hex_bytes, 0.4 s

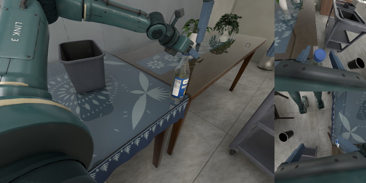R 183 71 255, 0 100 0, -76 0 65, 110. L 212 186 516, 75 53 39, 46 0 -89, 64. Camera 416, 0 60 80, 100 0 0

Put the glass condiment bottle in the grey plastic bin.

8008018008008008000007FE8028067FD7F6801C3F
